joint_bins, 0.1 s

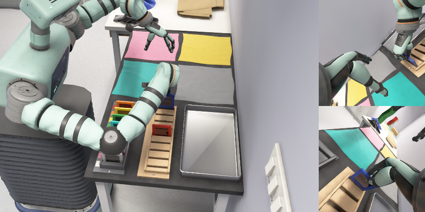R joints 87 35 -48 87 118 -90 1, 538 28 97, 0 -1 -100, -1 100 -1, 0, tips 13 33 104, 18 45 105, 2 45 105. L joints 109 69 -57 123 117 -116 116, 500 137 232, 0 0 -100, -100 0 0, 81, tips 13 10 103, 18 -89 104, 3 -90 105. Torso joints 137. Base. Camera 628 -935 973, -8 71 -70, 99 11 0

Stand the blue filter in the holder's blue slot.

134 130 129 128 133 125 133 0 128 128 128 128 128 128 128 128 128 128 128 128 128 128 128 128 255 128 128 128 128 128 128 128 128 128 128 128 128 128
